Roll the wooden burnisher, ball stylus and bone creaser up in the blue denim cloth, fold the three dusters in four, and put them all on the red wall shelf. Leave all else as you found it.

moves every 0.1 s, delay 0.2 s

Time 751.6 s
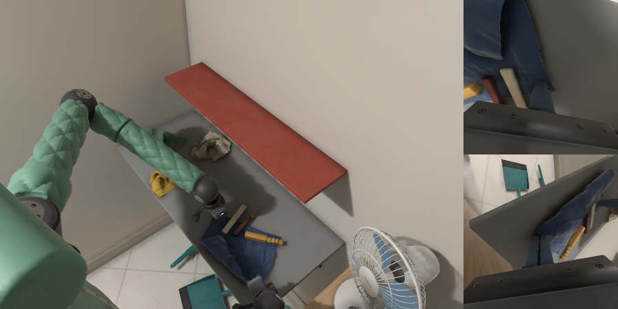C546 R518787378493577563448443564002e584710239 L483790445516598513438499578000e368685482

R495499501500505505500 L509499507501505501500
R494499502500506505500 L512499509501507501500
R493499503500507506500 L514499511501508501500
R492499503500507506500 L514499511501508500500
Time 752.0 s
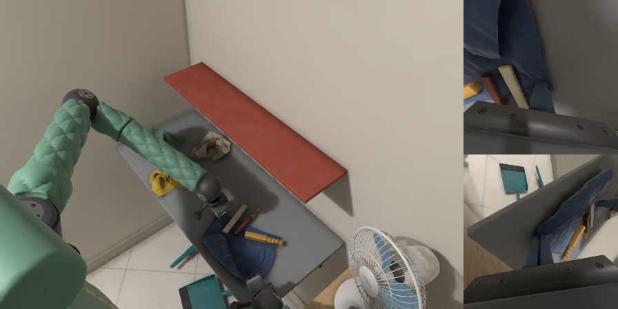C546 R517787379493577563454441567002e583712239 L486790448516598513442498582000e370685482

R492499504500507506500 L514499511502507500500
R492499505500507506500 L514499510502507501500
R492499505499507506500 L514499510502508501500e517497502
R492499506499507505500 L514499510501508501500
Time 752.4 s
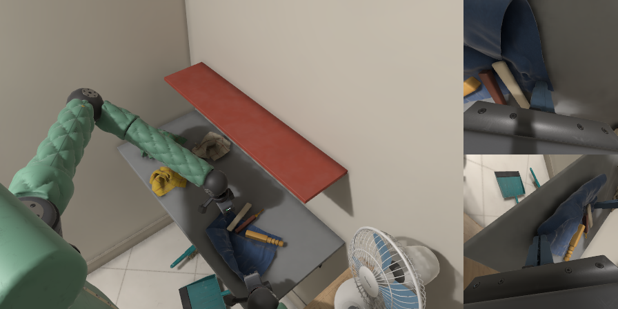C546 R513787381493577564467438571002e581717240 L492790453516598513452496587000e373685483

R492499506500506505500 L514499511502508501500
R492499507500506505500 L514499511502508501500
R493499507500505504500 L513499511502508501500
R493500507500505504500 L514499511501508501500
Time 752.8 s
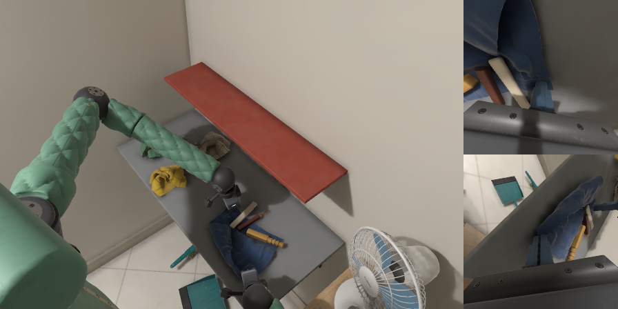C546 R510787384493577564479437574002e579723242 L498790457516598513463494593000e378684483

R493499507500505504500 L514499511501508500500
R494498506500505504500 L513499509502507500500
R494499505500505504500e498505510 L511499508502506501500
R496499503e499502508 L508499505501504501500
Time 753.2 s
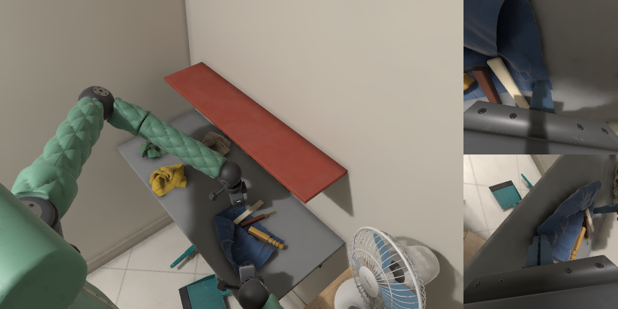C546 R508787387493577564488436576002e577727245 L503790463516598512473492596000e383683484

R498499501500501501500 L505499504501502500500
R499499500
hold
hold
